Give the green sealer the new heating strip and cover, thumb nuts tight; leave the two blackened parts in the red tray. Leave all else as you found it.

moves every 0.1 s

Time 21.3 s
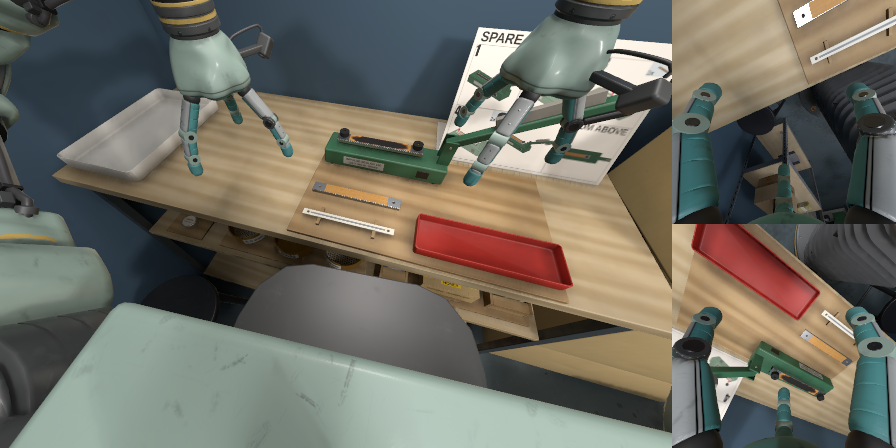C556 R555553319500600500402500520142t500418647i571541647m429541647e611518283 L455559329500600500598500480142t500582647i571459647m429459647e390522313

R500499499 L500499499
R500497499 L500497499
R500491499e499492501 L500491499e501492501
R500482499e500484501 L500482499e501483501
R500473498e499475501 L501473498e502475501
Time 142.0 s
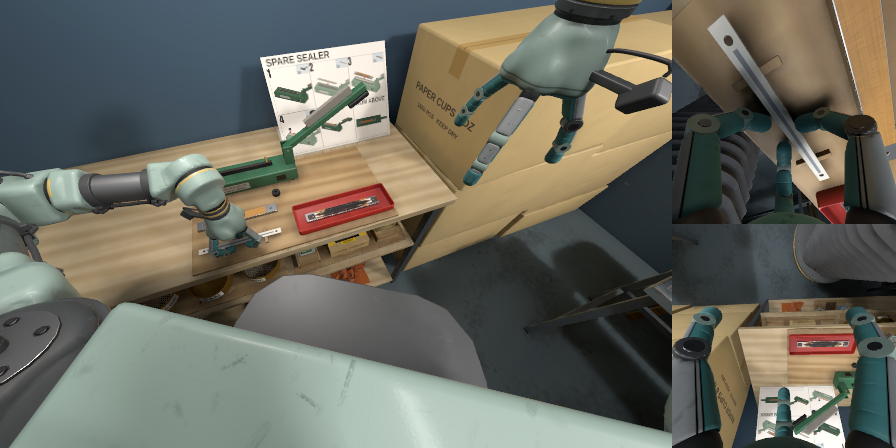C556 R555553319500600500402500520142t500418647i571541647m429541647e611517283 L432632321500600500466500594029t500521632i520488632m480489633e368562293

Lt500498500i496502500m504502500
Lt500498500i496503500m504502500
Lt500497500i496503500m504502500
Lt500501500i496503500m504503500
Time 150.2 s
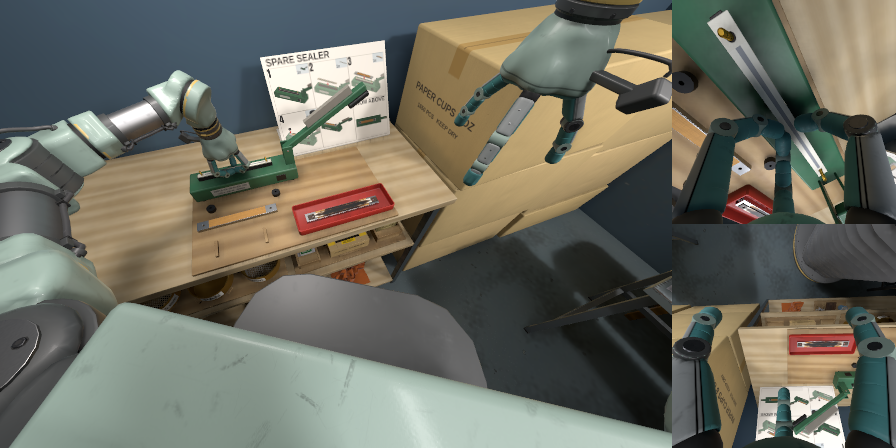C556 R555553319500600500402500520142t500418647i571541647m429541647e611517283 L419617376500599516466485593009t500521634i507495632m494495632e379559308

Lt500506499i513493501m486493501
Lt500511501i520489502m479489501
Lt500511501i518490502m481489501
Lt500506500
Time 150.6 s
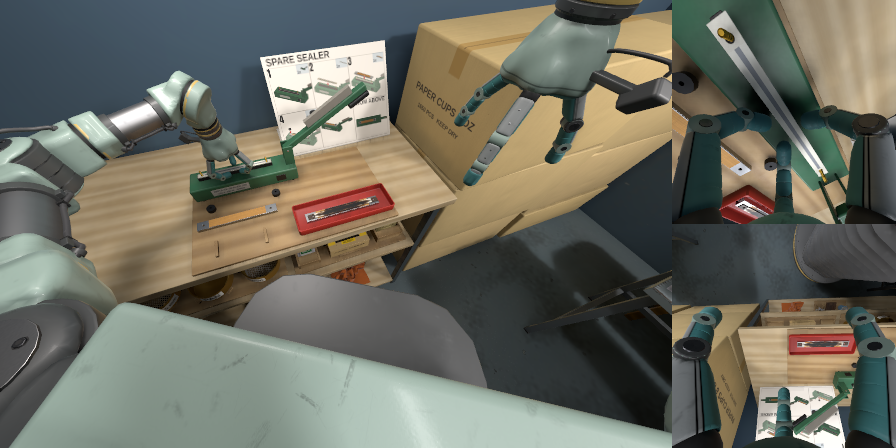C556 R555553319500600500402500520142t500418647i571541647m429541647e611517282 L419618376500599516466485593040t500530634i523486633m477486633e379559308

Lm495497500
hold
hold
L501496499
L501484499
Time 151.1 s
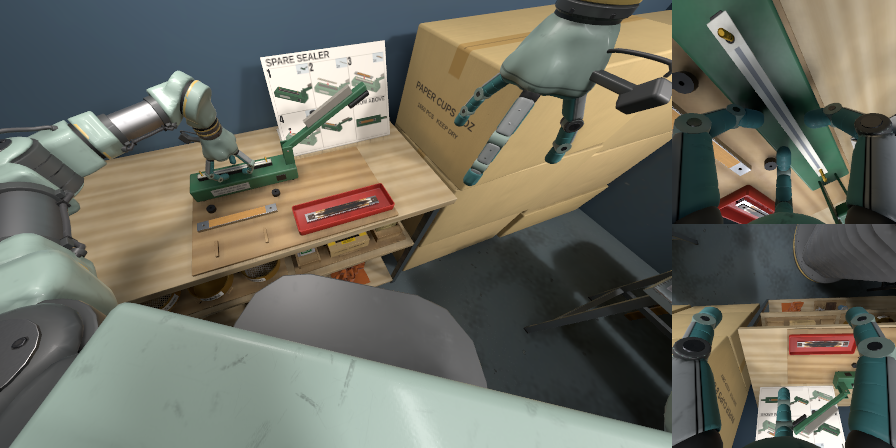C556 R555553319500600500402500520142t500418647i571541647m429541647e611517282 L419618376500599516466485593049t500532633i528484634m472484633e379559308

L502472495
L505472477497500500500
L508481455494500500500
L511489438492500500500
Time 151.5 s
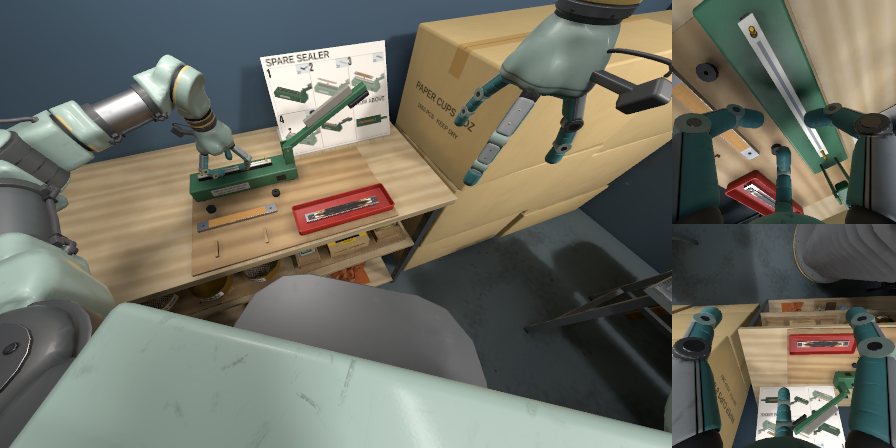C556 R555553319500600500402500520142t500418647i571541647m429541647e611517282 L421610369500599513466488593049t500532633i528484634m472484633e377555306

L512494431491500500500
L513503431491501500500
L511515437491501500500
L508528457e493508490
